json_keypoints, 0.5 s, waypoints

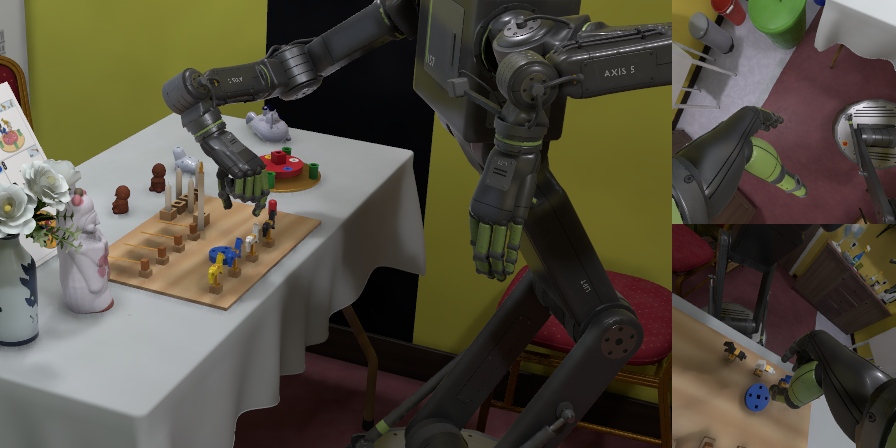R 405 -103 853, 0 -1 -100, -78 62 0, 25, tips 16 19 124, 15 74 125, 6 44 74, -10 40 66, -21 39 59. L 142 431 1029, -47 -32 -82, -68 -47 57, 96, tips 15 12 123, 21 -106 124, 4 -106 125, -13 -107 122, -28 -104 102. Base. Camera 721 1685 1635, -24 -88 -41, -97 24 6
{"right": {"points": [405.7, -102.3, 973.3, 422.9, -117.3, 853.3, 387.5, -89.0, 853.3], "thumb": [15.5, 18.7, 124.0], "index": [15.5, 74.5, 125.1], "middle": [6.0, 43.5, 74.1], "ring": [-9.8, 40.0, 65.8], "little": [-20.9, 39.4, 59.5]}, "left": {"points": [197.6, 469.3, 1127.8, 102.3, 403.6, 1061.6, 180.9, 458.2, 996.0], "thumb": [15.1, 12.0, 123.1], "index": [21.1, -105.7, 124.2], "middle": [4.0, -106.2, 125.3], "ring": [-12.5, -106.9, 121.5], "little": [-28.1, -104.4, 102.2]}, "base": [0.0, 0.0, 0.000]}

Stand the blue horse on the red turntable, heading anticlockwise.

{"right": {"points": [426.5, -40.7, 962.1, 444.9, -54.0, 842.2, 408.4, -27.5, 842.1], "thumb": [15.6, 18.3, 124.0], "index": [16.1, 74.7, 125.0], "middle": [6.0, 43.6, 74.2], "ring": [-9.9, 39.9, 65.8], "little": [-21.3, 39.5, 58.9]}, "left": {"points": [197.5, 469.7, 1127.7, 102.3, 403.9, 1061.5, 180.9, 458.5, 995.9]}, "base": [0.0, 0.1, 0.000]}
